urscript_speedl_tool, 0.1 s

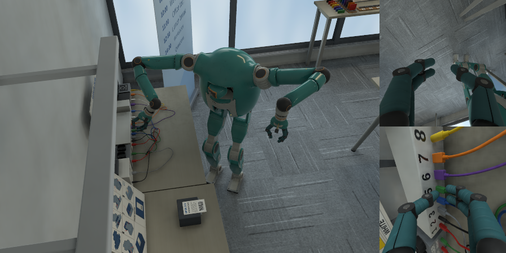R -419 1505 1597, -62 79 -5, 78 62 11, 13, tips 0 -16 146, 12 14 146, -12 14 146. L 398 1326 1292, -5 100 2, -91 -5 42, 30, tips 0 24 145, 12 -23 146, -12 -23 146. Base. Camera 2312, -3 69 73, 100 5 0

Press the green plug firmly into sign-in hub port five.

speedl(in_tool([-0.006, -0.021, 0.045, 0.00, -0.03, -0.04]), a=5) # right
rq_move(229) # right
set_thumb([0.000, 0.000, 0.000]) # right
set_index([0.000, 0.000, 0.000]) # right
set_middle([0.000, 0.000, 0.000]) # right
speedl(in_tool([0.000, 0.000, 0.000, 0.00, 0.00, 0.00]), a=5) # left
rq_move(194) # left
set_thumb([0.000, 0.000, 0.000]) # left
set_index([0.000, 0.000, 0.000]) # left
set_middle([0.000, 0.000, 0.000]) # left
set_base([0.000, 0.000, 0.00])
